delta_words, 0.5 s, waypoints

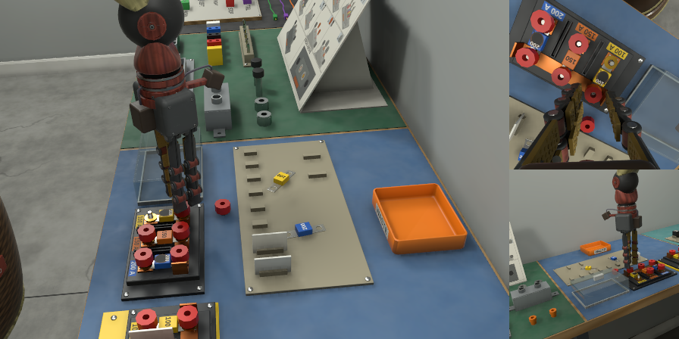R -139 511 680, 0 100 0, -61 0 79, 31. Camera 583, -2 57 82, 100 4 0

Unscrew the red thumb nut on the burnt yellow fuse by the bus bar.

R down 12 away 1
